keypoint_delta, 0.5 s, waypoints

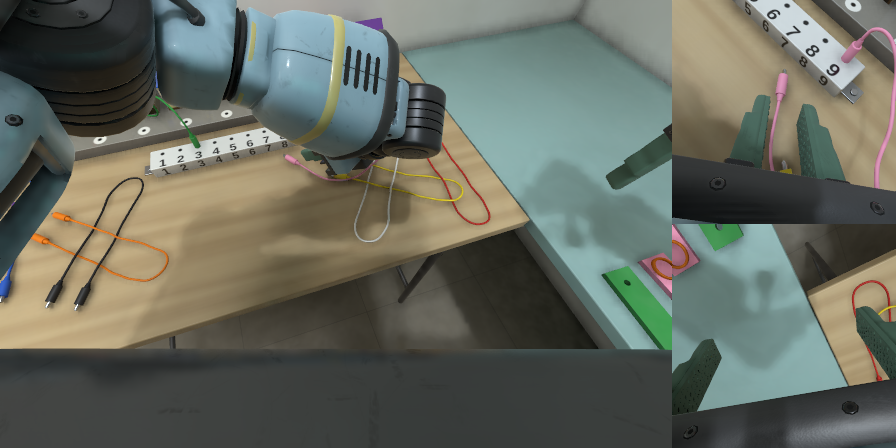R 391 258 215, -1 100 8, -100 -1 -7, 110. L -38 368 364, -63 64 44, 58 0 82, 24. Base. Head 0 60. Camera 443, 0 87 50, 100 0 0

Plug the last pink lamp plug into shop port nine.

R500500500 L458536530499501499500501499 B500500500 E499500
